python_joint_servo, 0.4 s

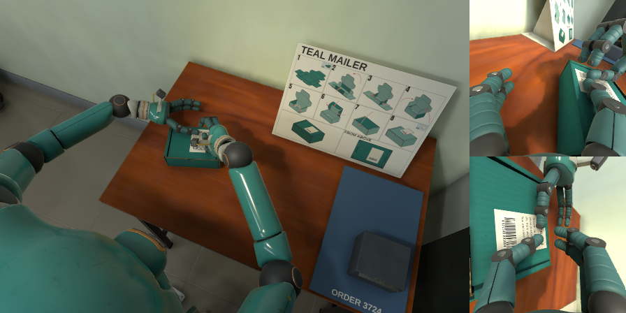R joints 60 13 -39 85 48 -53 13, 535 166 834, 32 74 -59, 60 33 73, 16, tips 0 -15 144, 12 18 146, -12 18 147. L joints 31 49 -17 79 126 -44 20, 571 238 801, 54 -80 -26, -76 -60 26, 112, tips 0 66 145, 12 -63 147, -12 -63 147. Torso joints 441. Base. Camera 173 -212 1644, 37 28 -89, 57 -82 -1
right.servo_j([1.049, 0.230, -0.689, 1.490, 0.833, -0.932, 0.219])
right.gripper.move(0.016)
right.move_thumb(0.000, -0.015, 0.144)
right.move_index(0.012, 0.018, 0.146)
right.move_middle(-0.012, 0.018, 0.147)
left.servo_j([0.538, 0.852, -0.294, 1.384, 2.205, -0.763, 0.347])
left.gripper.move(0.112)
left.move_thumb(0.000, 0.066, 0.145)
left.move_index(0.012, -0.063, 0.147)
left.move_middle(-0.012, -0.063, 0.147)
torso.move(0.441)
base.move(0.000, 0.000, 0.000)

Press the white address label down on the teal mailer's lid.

right.servo_j([0.984, 0.267, -0.696, 1.612, 0.791, -0.966, 0.266])
right.gripper.move(0.025)
right.move_thumb(0.000, -0.025, 0.147)
right.move_middle(-0.012, 0.018, 0.146)
left.servo_j([0.536, 0.849, -0.297, 1.384, 2.190, -0.756, 0.329])
left.gripper.move(0.097)
left.move_thumb(0.000, 0.060, 0.146)
